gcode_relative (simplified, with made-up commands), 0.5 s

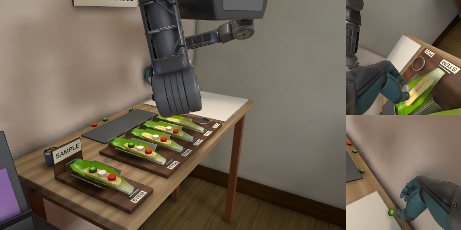R 537 -318 99, 0 1 -100, 85 52 1, 30, tips 15 24 124, 23 69 125, 6 69 126, -10 40 66. L 185 -95 96, 34 5 -94, -15 99 0, 9, tips 15 -30 124, 16 -63 126, 6 -44 68, -10 -41 60. Base. Camera -430 745 479, 57 -73 -37, -78 -62 2

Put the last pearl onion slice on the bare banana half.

T1 G91 G1 X-1.8 Y-1.1 Z-28.5 A0.0 B-0.1 C-0.5 S30.1
T2 G91 G1 X-0.2 Y0.6 Z-19.9 A0.0 B0.0 C0.0 S0.0
